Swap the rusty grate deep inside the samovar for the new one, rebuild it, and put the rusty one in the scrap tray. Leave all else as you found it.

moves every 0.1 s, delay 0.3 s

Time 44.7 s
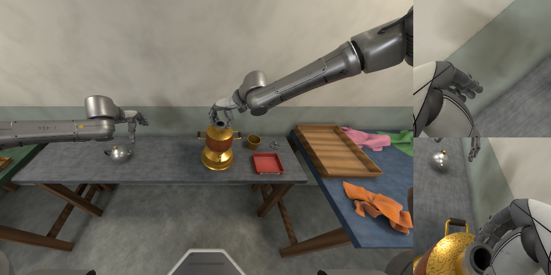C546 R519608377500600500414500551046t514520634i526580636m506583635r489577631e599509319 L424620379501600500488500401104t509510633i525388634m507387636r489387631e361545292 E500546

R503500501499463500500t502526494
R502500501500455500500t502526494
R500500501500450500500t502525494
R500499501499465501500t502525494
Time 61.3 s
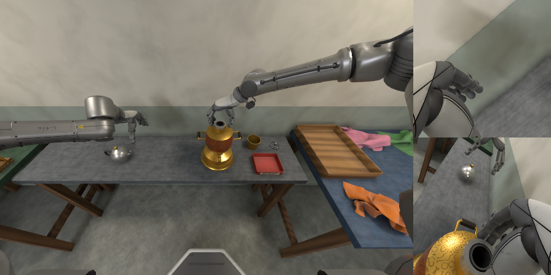C546 R519608378500600500408500538064t512511634i525592635m506591636r488589631e602514320 L424620379500600500488500401104t509510633i525388634m507387636r489387631e360545291 E500546

R501501496500518501500t500501500i500499500e525531501
R502500499501519501500e525538502
R501499500501521500500
R499499499500534500500
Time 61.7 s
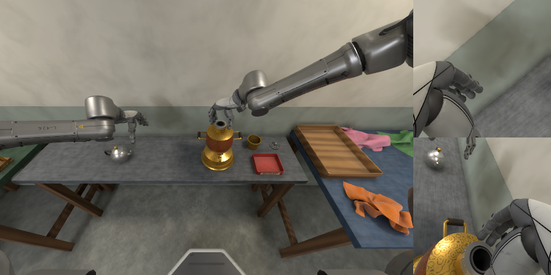C546 R519608377500600499422501562063t512511634i525590636m506590636r488590631e603513319 L424620379501600500488500401104t509510633i525388634m507387636r489387631e361545291 E500546

R498499499500549500500
R498499499500557500500e474515518
R498499499501559500500
R498499500501559499500e449499522
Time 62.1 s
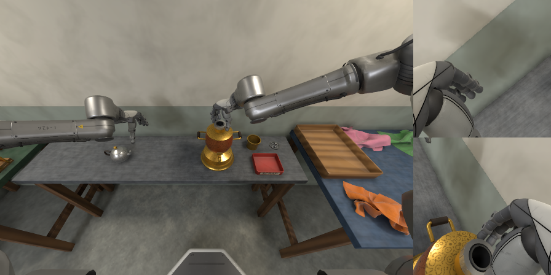C546 R519608377500600499459501591063t512512634i525590635m506590636r488590631e607524320 L424620379500600500488500401104t509510633i525388634m507387636r489387631e360545291 E500546

R499500500500559499500
R500500500499559498500e443499517
R500500500499559498500e441497513
R501499500499559498500
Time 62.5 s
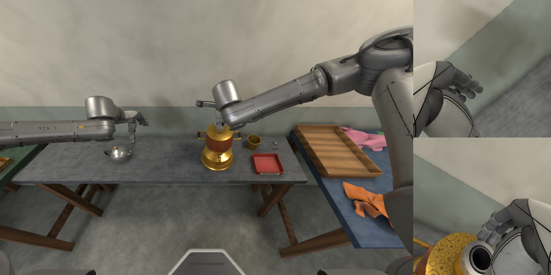C546 R519608378498600500541501591063t512512634i525590635m506590636r489590631e590526329 L424621379500600500488500401104t509510633i525388634m507387636r489387631e360545291 E500546

R501498499499555498500e451502507
R502499498499535499500
R501498498500514499500
hold
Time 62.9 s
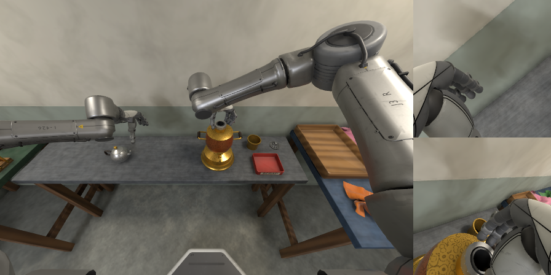C546 R519608378499600500595501532062t512512634i525590635m506590636r489590631e570526333 L424620379500600500488500401104t509510633i525388634m507387636r489387631e361545291 E500546

R501499498
Rt500501500i500498500m500498500r500498500
Rt501504500i500495500m500495500r500495500
Rm500495500
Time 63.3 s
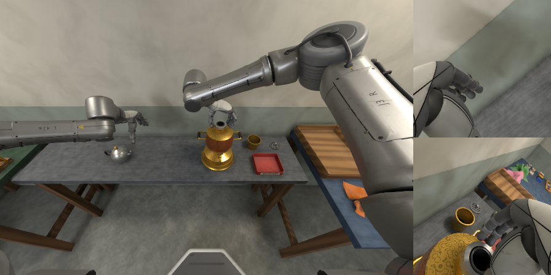C546 R519608378500600500598500520062t512512634i525590635m506590636r489590631e567526333 L424620379500600500488500401104t509510633i525388634m507387636r489387631e360545291 E500546

Rt501504500i500495500m500495500r500495500
Rt501504500i500495500m500495500r500495500
Rt501504500i500495500m500494500r500495500
Rt501504500i500495500m500499500r500495500
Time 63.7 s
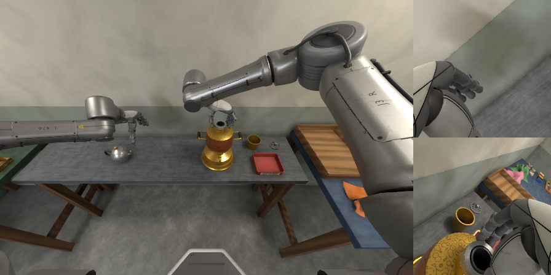C546 R519608378500600500598500521054t513515634i525585635m506585636r489585631e567526333 L424620379500600500488500401104t509510633i525388634m507387636r489387631e361545291 E500546

Rt500504499i500497499m500498499r500496500
Rt501514498i499493499m500496499r500497500
Rt502524495i499488498m500492498
R501499499500496500500t502525495i499486498m500491498
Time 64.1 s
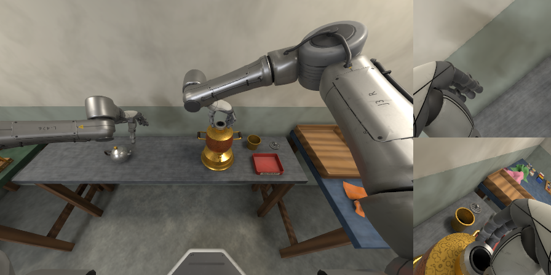C546 R519608378500600500598500521049t513517634i525582636m506583636r489580631e567526333 L424620379500600500488500401104t509510633i525388634m507387636r489387631e360545291 E500546

R500499499500477500500t502526494i499484497m500490498r500499500e511495498
R500499498500456501500t502525494m500489497r500498500
R501499497500444501500t502525494e540490492
R501499497500441501500t502525494
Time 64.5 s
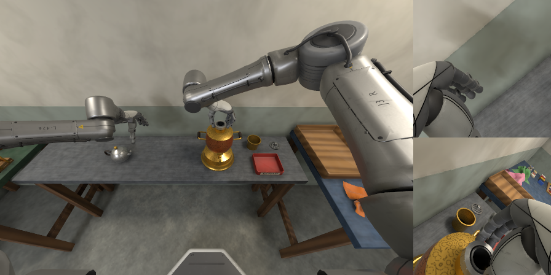C546 R519608378500600500595500532046t514520634i525582636m506583636r489577631e569525333 L424620379501600500488500401104t509510633i525388634m507387636r489387631e361545291 E500546

R501499497500441501500t502525494i498484497m500490498e551499487
R501499497500441501500t502525495
R502499497500441501500t501525494e550503482
R503500497499441501500t501525494
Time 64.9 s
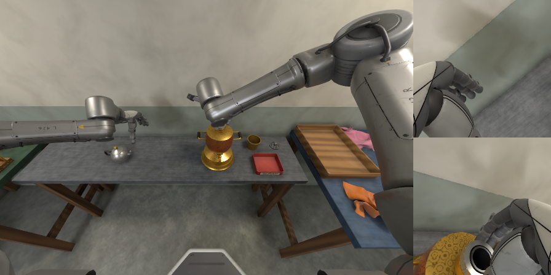C546 R519608377501600500541500591046t514520634i525582635m506583635r489576631e587522328 L424620379500600500488500401104t509510633i525388634m507387636r489387631e360545291 E500546

R503500497499441502500t501525494e535497482
R503500498499444502500t501525494m500489497
R503500498500458502500t501524494
R502500499500474501500t501524494i499483496
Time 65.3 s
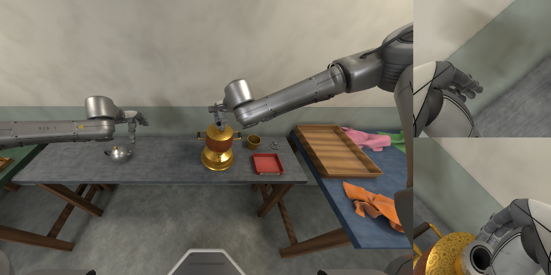C546 R519608377501600500470501595046t514521634i525582636m506583636r489576631e601522323 L424620379500600500488500401104t509510633i525388634m507387636r489387631e360545291 E500546

R502500499499483501500t501524494e483478500
R502500498499485500500t501524494
R502500500499486500500t501524495e469469501
R503499501500486500500t501524495e482487503
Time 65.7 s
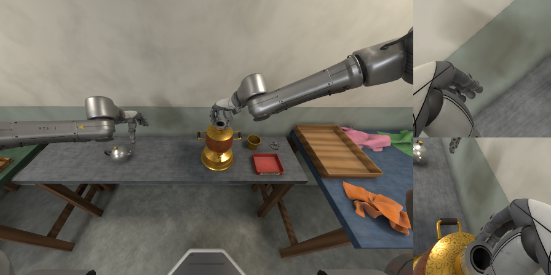C546 R519608377500600500425500566046t514520634i525582635m506583636r489575631e605516318 L424621379500600500488500401104t509510633i525388634m507387636r489387631e360545291 E500546

R502499500500485500500t501524495e503512504
R502500499500480500500t501525494i498483497
R503500499499472500500t501525494
R503500499499466500500t501525494i498484497
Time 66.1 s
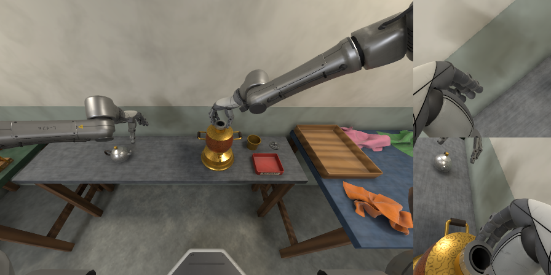C546 R520608378500600500411500546046t514520634i526582635m507583635r489575631e599508319 L424620379501600500488500401104t509510633i525388634m507387636r489387631e361545292 E500546

R503500499499461500500t501525494e499551514
R502499500500452500500t501524495
R501499499499453501500t501524494i498482496e470535520
R501499499499471501500t501524494
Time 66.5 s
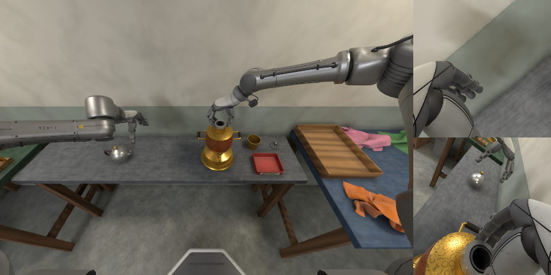C546 R519607377500600500400500502046t514521634i525582635m506583635r489575631e605529322 L424620379500600500488500401104t509510633i525388634m507387636r489387631e360545291 E500546

Rt501525494
Rt501525494i499484497
Rt501525494
Rt500515498i499490499m500494499
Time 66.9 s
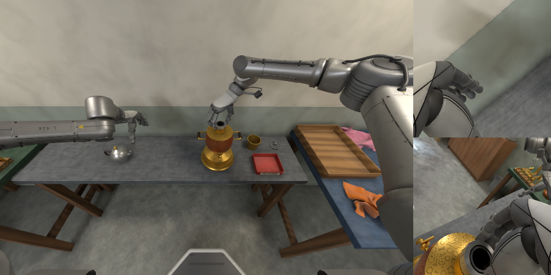C546 R520608377499600500409499460046t514520634i525582635m506583635r489575631e599538327 L424621379500600500488500401104t509510633i525388634m507387636r489387631e360545291 E500546

Rt500503500i499498500m500499500
R501499499500499500500t500499500i499500500m500501500r500501500
Ri500501500
R501500499500508500500t500500499m500501500r500502500
R502500499500531499500t500499500i500501500m500501500r500502500
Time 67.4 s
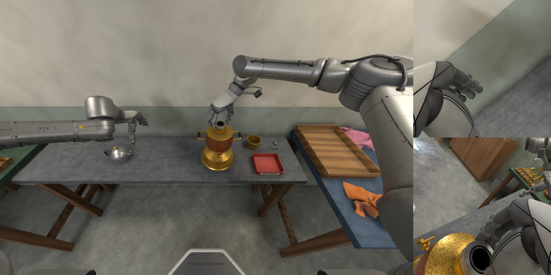C546 R520607377499600500409499460049t513519634i525583636m506584636r489576631e598538327 L424620379500600500488500401104t509510633i525388634m507387636r489387631e360545291 E500546

R503499498500547499500t499497500i500504500m500504500r500504500e525469483
R502498497500546500500t499493500i500508499m500507499r500510500
R501498498501540501500t499494500i499507499m500506499r500512500e500454488
R499499499501535501500i499504500m500503500
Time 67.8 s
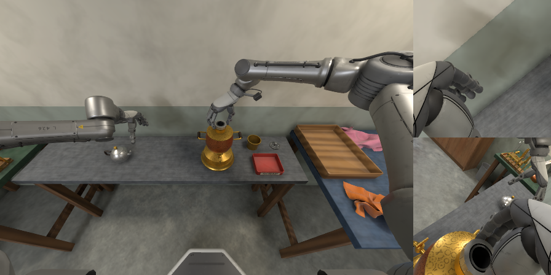C546 R520608377501600499400501494053t513517634i525586636m506586636r489578631e604531323 L424620378500600500488500401104t509510633i525388634m507387636r489387631e360545291 E500546

R499498499501529501500t500499500i500499500m500499500
R500498498501522501500e475461495
R500498496500517500500
R500500495500516500500
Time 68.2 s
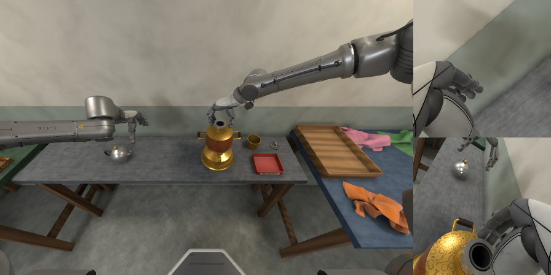C546 R520608378500600499410501544064t512511634i524592635m506591635r489590631e600511319 L424620379500600500488500401104t509510633i525388634m507387636r489387631e360545291 E500546

R502501498500517500500
R502500500501517501500
R500499499501519501500
R498499498500533500500e505523506
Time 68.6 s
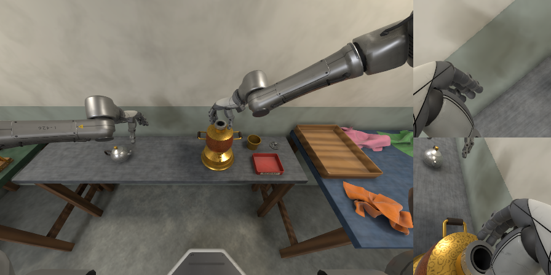C546 R520608377501600499423501564063t512511634i525590635m506590635r489590631e603512318 L424620379500600500488500401104t509510633i525388634m507387636r489387631e360545291 E500546

R498499499500548500500
R498499500501557500500e474511517
R499499500501559500500
R498499500500559499500e449498521
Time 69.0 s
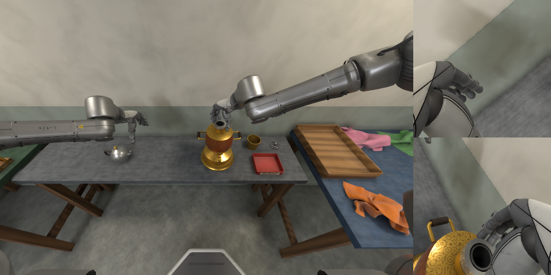C546 R519608377500600499459501591063t512511634i525590635m506590635r489590631e605522320 L424620379500600500488500401104t509510633i525388634m507387636r489387631e360545291 E500546

R499499500499559499500
R499499500500559498500e442500517
R501500499499559498500
R501499499499559498500
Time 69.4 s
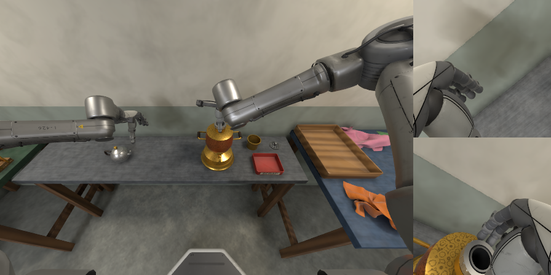C546 R519607378498600499540501591063t512511634i525590635m506590635r489590631e589523328 L424620379500600500488500401104t509510633i525388634m507387636r489387631e360545291 E500546

R502499499499555499500e456509508
R501500499499536499500
hold
R501499498
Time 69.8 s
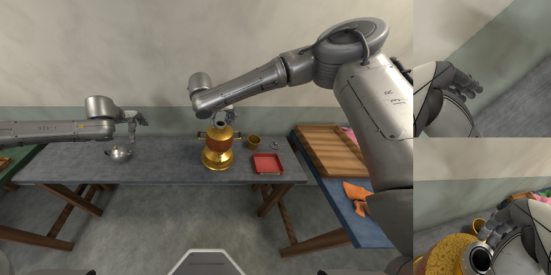C546 R519607378499600500591501541063t512511634i525590635m506590635r489590631e574524332 L424620379500600500488500401104t509510633i525388634m507387636r489387631e361545291 E500546

hold
hold
hold
Rt501504500i500496500m500497500r500496500
